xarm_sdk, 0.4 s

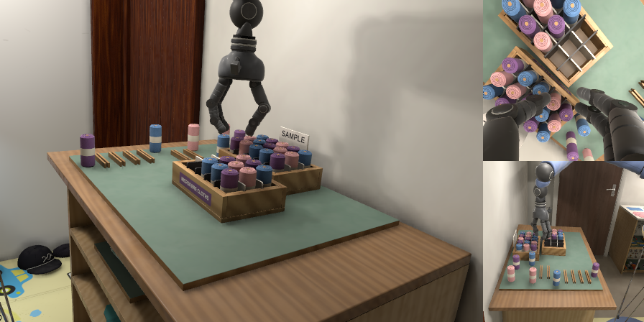R 754 22 144, -2 -2 -100, -86 52 0, 45, tips 0 -35 176, 15 33 178, -15 32 178. Base. Camera 479 -918 339, 29 92 -28, 96 -28 8
arm.set_servo_cartesian([753.9, 21.7, 144.2, 179.9, -1.7, -121.1])
arm.set_gripper_position(249)
arm.move_thumb(0.0, -34.5, 176.3)
arm.move_index(15.2, 32.9, 178.0)
arm.move_middle(-15.2, 32.3, 177.7)
base.move(0.0, 0.0, 0.0)

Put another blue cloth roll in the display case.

arm.set_servo_cartesian([756.1, 110.4, 138.0, 179.8, -0.9, -113.1])
arm.set_gripper_position(247)
arm.move_thumb(0.0, -34.3, 176.3)
arm.move_index(15.2, 33.6, 177.8)
arm.move_middle(-15.2, 32.2, 177.8)
